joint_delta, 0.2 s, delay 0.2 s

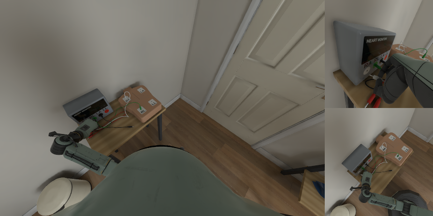R joints -66 21 93 -45 -92 90, 464 494 45, 28 29 -91, 88 -46 12, 0, tips 23 46 128, 24 69 130, 8 54 75, -14 51 68. Torso joints 557. Base. Camera 104 -2 749, 60 -2 -80, -3 -100 0

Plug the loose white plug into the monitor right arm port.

R479571365436425671501t503523485i505477485m500500500r500499501 B500500500
